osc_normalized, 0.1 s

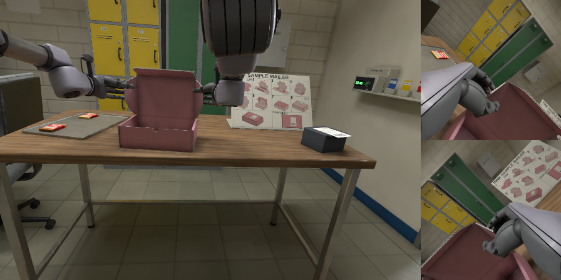R 382 -144 999, 44 88 -16, 89 -45 -2, 26, tips 15 29 124, 23 70 125, 5 70 125, -13 68 122, -33 69 110. L 347 109 999, 66 -73 -15, -74 -67 3, 25, tips 15 -29 124, 22 -69 125, 5 -69 125, -13 -67 122, -33 -68 110. Base. Camera -428 -295 1097, 94 11 -33, 14 -99 6

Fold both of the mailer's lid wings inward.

[0.004, -0.034, 0.001, 0.000, 0.000, 0.000, 0.17, 0.000, 0.000, 0.000, 0.000, 0.000, 0.000, 0.000, 0.000, 0.000, 0.000, 0.000, 0.000, 0.000, 0.000, 0.000, -0.006, 0.033, 0.000, 0.001, 0.005, -0.003, 0.17, 0.000, 0.000, 0.000, 0.001, -0.009, 0.001, 0.000, 0.000, 0.000, 0.000, 0.000, 0.000, -0.001, -0.007, 0.000, 0.000, 0.000, 0.000]
